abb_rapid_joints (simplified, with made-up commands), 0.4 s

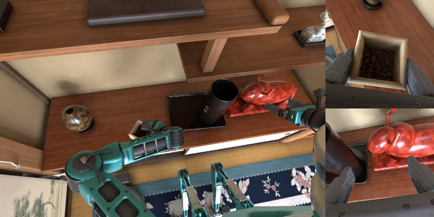R joints 27 84 -40 137 -145 58 64, 434 -307 334, 73 2 -68, 3 -100 0, 94. L joints 79 46 -109 117 -144 101 133, 438 289 236, 42 57 -70, 81 -59 0, 86. Torso joints 28. Camera 197 253 944, 43 -9 -90, -16 -99 2
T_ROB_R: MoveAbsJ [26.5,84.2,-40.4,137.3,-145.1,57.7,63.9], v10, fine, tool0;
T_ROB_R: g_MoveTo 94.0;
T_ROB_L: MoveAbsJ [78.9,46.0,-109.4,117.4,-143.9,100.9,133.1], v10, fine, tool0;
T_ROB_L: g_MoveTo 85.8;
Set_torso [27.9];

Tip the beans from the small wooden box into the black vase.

T_ROB_R: MoveAbsJ [26.6,84.3,-40.3,137.4,-144.8,57.7,63.8], v10, fine, tool0;
T_ROB_L: MoveAbsJ [85.2,35.8,-112.2,123.2,-142.3,101.3,130.6], v300, fine, tool0;
T_ROB_L: g_MoveTo 76.1;
Set_torso [27.0];
